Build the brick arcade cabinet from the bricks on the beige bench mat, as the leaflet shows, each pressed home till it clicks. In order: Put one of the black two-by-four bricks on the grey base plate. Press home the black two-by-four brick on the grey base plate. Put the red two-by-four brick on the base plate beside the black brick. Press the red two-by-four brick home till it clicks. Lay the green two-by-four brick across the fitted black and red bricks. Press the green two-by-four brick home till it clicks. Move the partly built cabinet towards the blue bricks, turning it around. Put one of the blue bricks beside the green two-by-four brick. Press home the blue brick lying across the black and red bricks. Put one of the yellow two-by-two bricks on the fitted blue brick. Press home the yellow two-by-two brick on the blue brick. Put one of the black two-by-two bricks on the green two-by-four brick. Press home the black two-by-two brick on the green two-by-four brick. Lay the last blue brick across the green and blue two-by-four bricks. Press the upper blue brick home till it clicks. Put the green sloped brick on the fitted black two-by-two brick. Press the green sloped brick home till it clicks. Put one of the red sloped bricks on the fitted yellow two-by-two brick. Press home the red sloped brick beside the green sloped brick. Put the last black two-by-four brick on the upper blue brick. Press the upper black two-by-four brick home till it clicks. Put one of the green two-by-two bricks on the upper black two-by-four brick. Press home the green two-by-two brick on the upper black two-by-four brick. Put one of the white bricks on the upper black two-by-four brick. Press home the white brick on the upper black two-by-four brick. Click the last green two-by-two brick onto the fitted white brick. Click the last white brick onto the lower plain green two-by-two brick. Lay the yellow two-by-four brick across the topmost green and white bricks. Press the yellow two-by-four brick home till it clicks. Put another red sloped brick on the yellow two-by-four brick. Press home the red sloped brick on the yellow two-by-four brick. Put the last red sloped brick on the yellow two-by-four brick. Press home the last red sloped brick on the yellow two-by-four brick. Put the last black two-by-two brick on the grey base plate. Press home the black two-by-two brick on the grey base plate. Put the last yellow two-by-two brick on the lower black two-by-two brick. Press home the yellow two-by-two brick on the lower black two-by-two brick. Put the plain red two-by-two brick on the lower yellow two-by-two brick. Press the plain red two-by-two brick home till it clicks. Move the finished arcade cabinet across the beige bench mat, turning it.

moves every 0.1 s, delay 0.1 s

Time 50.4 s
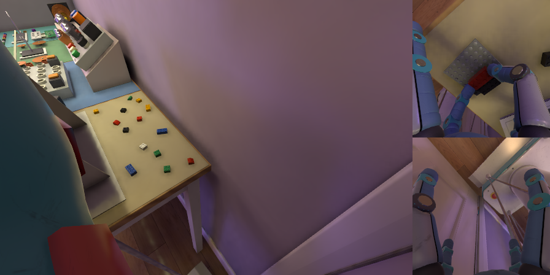C545 R545628197499600499431500572126t500427623i572500623m500572623r428500623e579532149 L389591256499600500427500568028t500520623i587500616m500479623r413500616e380494314 E547545

hold
L500498500
L500497500
L500497499
L501498499
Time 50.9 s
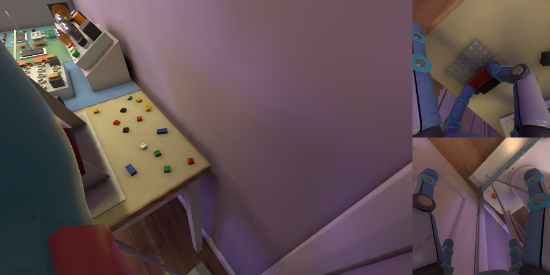C545 R545628197499600499431500572126t500427623i572500623m500572623r428500623e579532149 L389590256500600500427500568028t500520623i587500616m500478623r413500616e380494314 E547545

L500501499
L500503500
hold
hold
L500498500
L500497500
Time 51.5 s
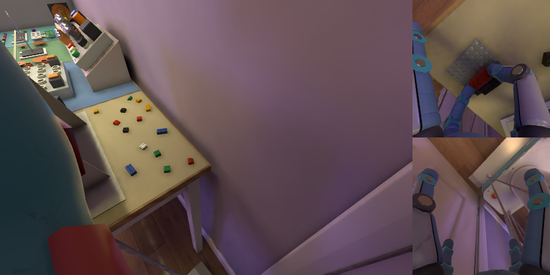C545 R545628197499600499431500572126t500427623i572500623m500572623r428500623e579532149 L389591256500600500427500568028t500519623i587500616m500478623r413500616e380494314 E547545

hold
L500498501
L500500501
L500502501
L500502500
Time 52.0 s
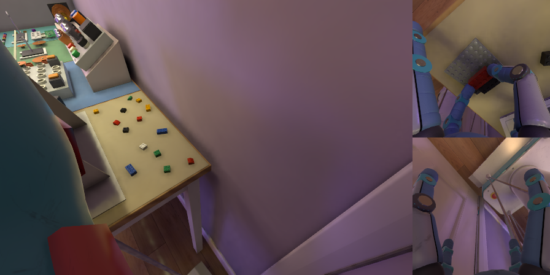C545 R545628197499600499431500572126t500427623i572500623m500572623r428500623e579532149 L389590256500600500427500569028t500519623i587500616m500478623r413500616e380494314 E547545

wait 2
L500499500
L500498500t500497499m500506498
Lt500499500m500502500
Lt500501500m500499500
Lt500502500m500498500
Lt500503500m500497500
Lt500504500m500496500
Lt500505500i505500497m500496500r495500497
